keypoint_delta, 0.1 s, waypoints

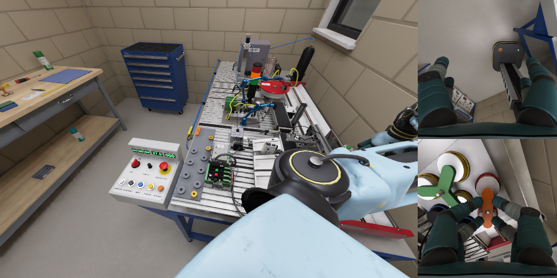R 646 467 340, 0 100 0, 76 0 -64, 11, tips 18 -13 130, 19 14 130, -19 14 131, -19 -13 130. L -445 268 -68, 0 100 0, 70 0 72, 112, tips 19 66 131, 19 -66 131, -19 -66 131, -19 66 131. Base. Head -46 46. Camera 572, 0 72 70, 100 0 0

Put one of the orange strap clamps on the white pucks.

R500510500509500493491500507t500510496i500482492m500482491r500517492 L500500500 B500500500 E499498
